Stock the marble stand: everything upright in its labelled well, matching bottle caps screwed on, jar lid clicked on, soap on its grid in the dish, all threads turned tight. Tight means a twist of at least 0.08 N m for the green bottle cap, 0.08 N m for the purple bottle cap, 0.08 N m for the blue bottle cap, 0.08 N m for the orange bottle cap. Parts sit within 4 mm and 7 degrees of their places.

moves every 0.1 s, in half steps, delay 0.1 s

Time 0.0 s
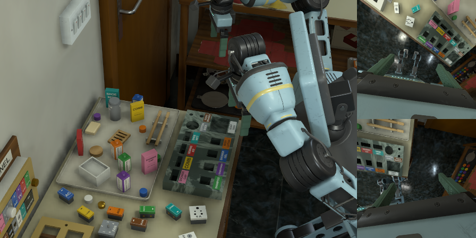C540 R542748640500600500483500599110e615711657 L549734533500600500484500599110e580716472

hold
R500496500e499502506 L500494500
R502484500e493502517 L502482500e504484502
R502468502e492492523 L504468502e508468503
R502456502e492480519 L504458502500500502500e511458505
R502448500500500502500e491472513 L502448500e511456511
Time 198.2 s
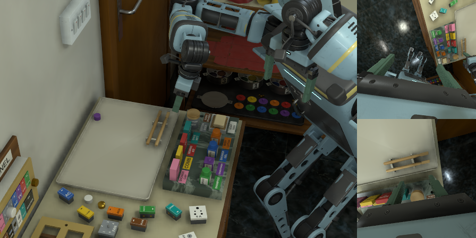C540 R507786611479598506522499597063e514736684 L575705529499600500433499574110e632688491

R371522518503500506500
R371522518
R371524518500500504500
R371524518501500506500
R373524516501498506500
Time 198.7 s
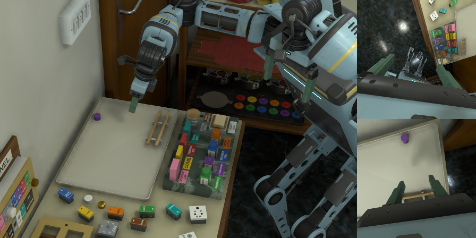C540 R472792616476597507523498597063e514739684 L575705528499600500433499574110e632688491

R381530515501498506500
R391536512501500506500
R415540510
R450536503
R480526498
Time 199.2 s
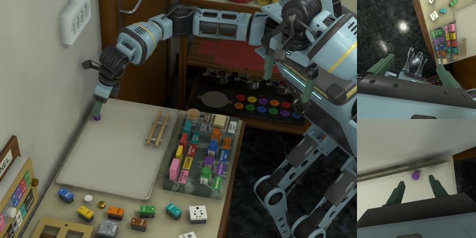C540 R444801620473596508523498597063e511743673 L575705528499600500433499574110e632688491

R496512498
R500504498
R500502498
hold
hold
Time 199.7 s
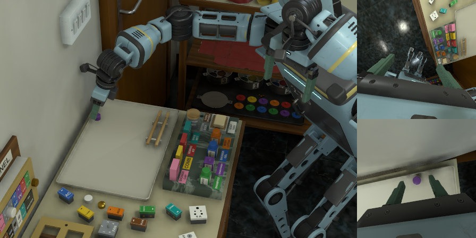C540 R442803620472596508522499597063e511745672 L575705528499600500433499574110e632688491

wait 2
R502512498500500500474
R502526498
R502530500
R500524500
R500514500
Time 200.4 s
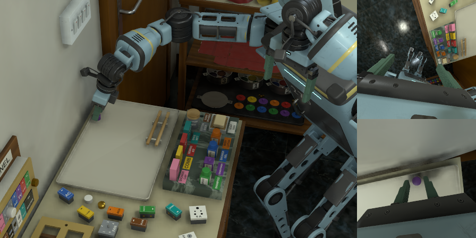C540 R443808620472596508522499597037e511747671 L575705528499600501433499574110e632688491

hold
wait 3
R500498500500500500482
hold
R500500500
hold
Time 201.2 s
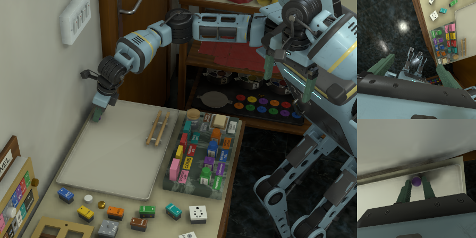C540 R443809620472596508522499597024e511748671 L575705528499600500433499574110e632688491

hold
R500500500500500500493
R500492500
R504474498500498500504
R519454486500488500500e503474516
R543440468500474500500e504466522
R570442449500460500500
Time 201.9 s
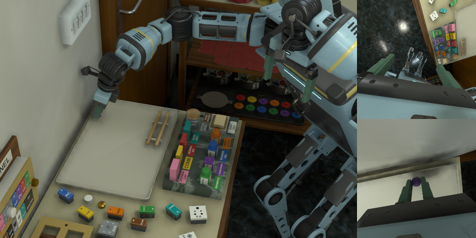C540 R444804618472596506518499598023e511745673 L575705528499600501433499574110e632688491

R590454434500448500500
R602470427500440500500
R606480424500438498500
R607482422500438498500
R609482422500438498500e496488482
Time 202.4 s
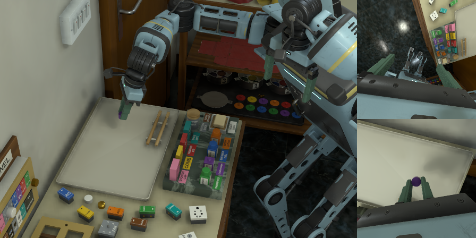C540 R469793601472596492470499595023e512740677 L575705528499600501433499574110e632688491

R610484424500438500500e496486476
R611484422500436500500
R608484424500438498500
R610486424500438498500
R610484426500438498500
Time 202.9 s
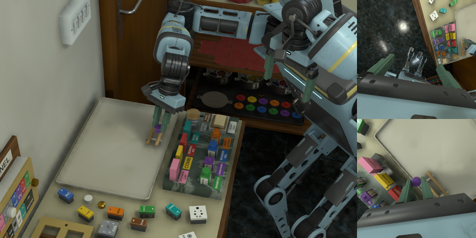C540 R499788580482596478421499561023e511738669 L575705529499600501433499574110e632688491

R612484426500438500500e498486430
R608490430500440500500
R597500437500446498500
R576512449500458498500
R545520470500474500500
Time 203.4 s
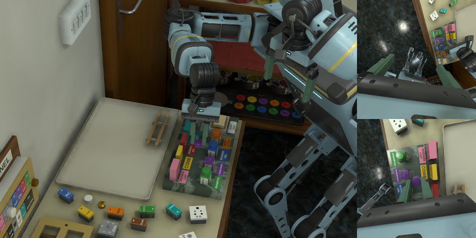C540 R528785560497596472400500509023e510736651 L576705528499600500433499574110e632688491

R519520488498488500500
R506510497
R500502500
hold
hold
hold
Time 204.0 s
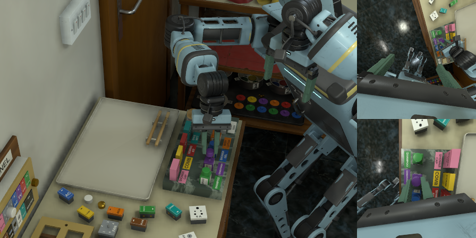C540 R535789556501596471400500496023e511738646 L575705528499600501433499574110e632688491

R500510498
R500518498
R500522498
R500520500
R500512500
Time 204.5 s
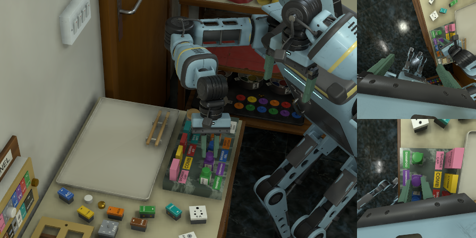C540 R535792556501596471400500496023e511740645 L575705528499600501433499574110e632688491

hold
R500504500502500500500
hold
R500504500502500500512
hold
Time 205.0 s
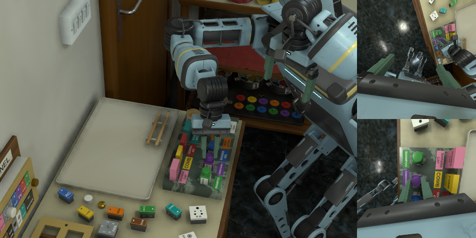C540 R535793556501596472400500496023e511741645 L575705528499600500433499574110e632688491

R500504500500500500500
hold
hold
R500500500508500501500
R500500500518498500500
R500500498528496501500
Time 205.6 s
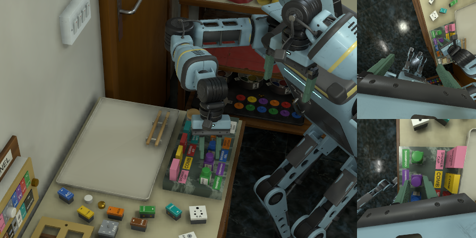C540 R535793556501597474400500496035e511741644 L575705529499600500433499574110e632688491

R500500498534496503500
R500500500530498501500
R500498500520498500500
R500500502512498501500
hold
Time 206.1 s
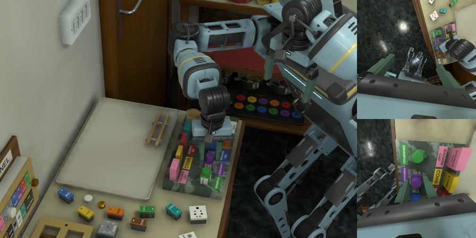C540 R535793556500600499400500493035e514737631 L575705528499600500433499574110e632688491

hold
hold
R500500498498500500484
hold
R500500500
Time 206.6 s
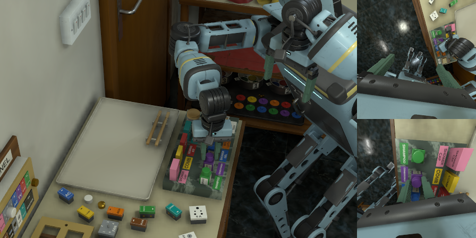C540 R535793556500600501400500493024e515736630 L575705528499600500433499574110e632688491

R500500500500500500493
R500502500
R500504500
R500506500500524500500
R500506500500568500500e500494500
R500506500500598500500
R500506500500608500500
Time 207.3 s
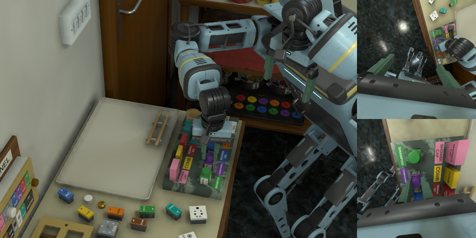C540 R535793556500600501401500517023e515736630 L576705529499600500433499574110e632688491

R500506500500610500500e502492498
R500506500500608500500
R500506500500610498500
R500506500500610498500e500492502
R500506500500608500500
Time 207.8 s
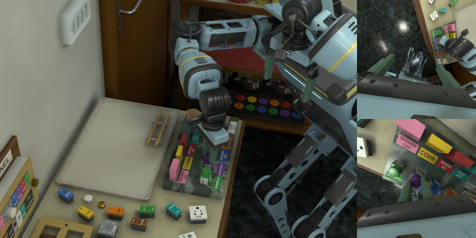C540 R535793556500600501463499593023e515734630 L576705529499600500433499574110e632688491

R500506500500610500500
R500506500500610500500
R500506500500608500500
R500506500500608500500e500490500
R500506500498610500500
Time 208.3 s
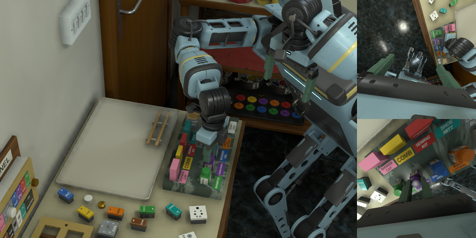C540 R535793556500600501560499580023e515732630 L576705529499600500433499574110e632688491

R500506498500610500500
R500506498500608500500e504488498
R500506498498610500500
R500504500498610500500
R500504500500610498500
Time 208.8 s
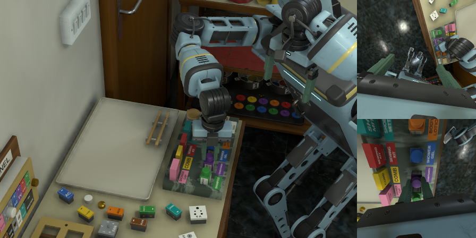C540 R535794556499600501600501490023e516728630 L576706529499600500433499574110e632689491

R500504498500608498500
R500504498500608500500e505484493
R500504498500608500500
R500504498500608500500
R500504500500608500500
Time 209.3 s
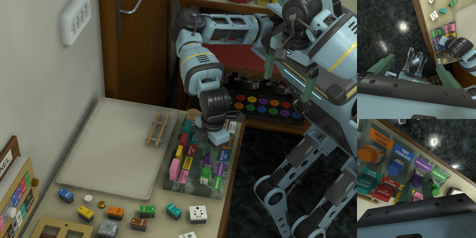C540 R535794556500600501543501410023e517725629 L576705529499600500433499574110e632688491

R500504500498610500500e506482497
R500504500498608500500
R500504498500608500500
R500504498500608500500
R500504500500584500500
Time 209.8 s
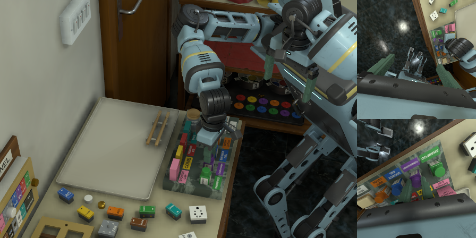C540 R535794556499600501445501416023e518721629 L576705529499600500433499574110e632688491

R500504500500540500500
hold
hold
R500504500500500500510
R500504500500500500509
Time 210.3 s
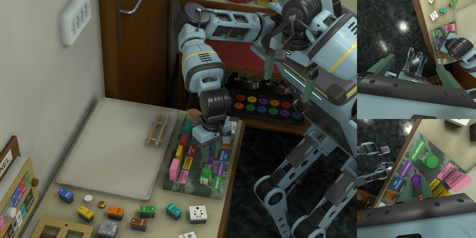C540 R535794556499600501417500444023e519719628 L576705529499600500433499574110e632688491

hold
hold
R500500500500490500500
R500498500500452500500e498504502
R500498500500414500500
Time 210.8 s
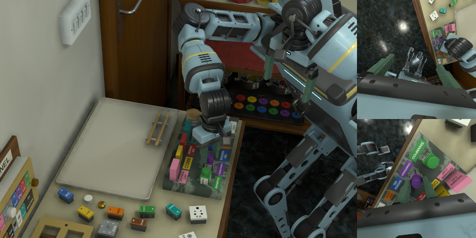C540 R535794556499600501419500441032e519719628 L575705528499600500433499574110e632688491

R500498500500396500500
R500498500500392500500
R500498500500392500500e496512500
R500500500500392500500
R500500500500394500500
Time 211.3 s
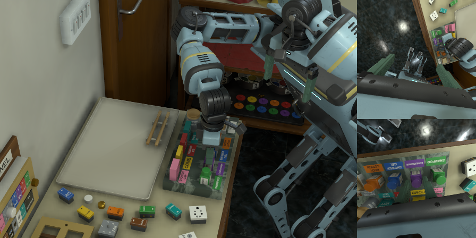C540 R535794556500600501499501400032e517723629 L575705529499600500433499574110e632688491

R500502500500392500500
R500500500500392500500
R498500500500394502500e498508500
R500500500500392502500
R500500500500392500500
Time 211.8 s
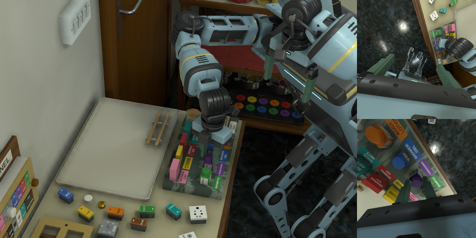C540 R534794556499600501585501447032e516727630 L575705528499600500433499574110e632688491

R500500500500392500500
R500500500500392500500e498510500
R500500500502392500500
R500500500500392500500
R500500500500392500500
